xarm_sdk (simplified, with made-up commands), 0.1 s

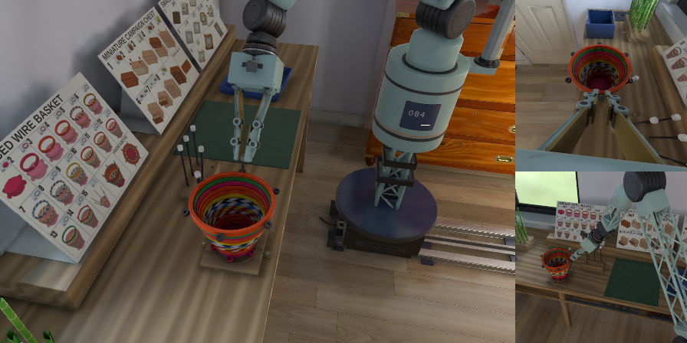R 736 -536 228, 63 -3 -77, -11 -99 -6, 13. Base. Camera 1506 -341 859, -74 -15 -66, -20 98 0
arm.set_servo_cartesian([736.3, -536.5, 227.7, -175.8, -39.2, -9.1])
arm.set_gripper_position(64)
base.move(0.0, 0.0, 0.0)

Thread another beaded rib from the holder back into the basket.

arm.set_servo_cartesian([738.3, -536.1, 224.7, -175.7, -39.2, -9.1])
arm.set_gripper_position(0)
